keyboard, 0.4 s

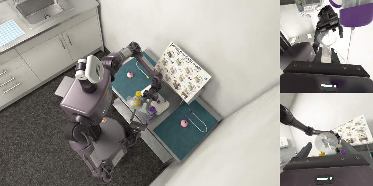R 109 1287 469, 29 -38 88, 95 23 -21, 101. L 131 1269 529, -46 -21 -87, 88 -25 -40, 27. Base. Camera 1553, 6 90 44, 100 -7 0

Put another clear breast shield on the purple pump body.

R> d2 r3 w6 L> a1 r1 x2
